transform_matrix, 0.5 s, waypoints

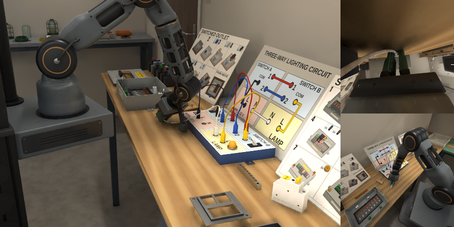R 421 -8 22, -7 70 -71, -100 -9 0, 11. Base. Camera -266 -1045 492, 54 77 -35, 82 -57 1
matrix: 0.064 -0.996 -0.070 0.421 -0.711 -0.094 0.697 -0.008 -0.700 0.005 -0.714 0.022; gripper: 0.011
base: 0.000 0.000 0.000

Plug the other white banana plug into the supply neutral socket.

matrix: 0.053 -0.997 -0.062 0.415 -0.758 -0.080 0.648 -0.017 -0.650 0.013 -0.760 0.036; gripper: 0.000
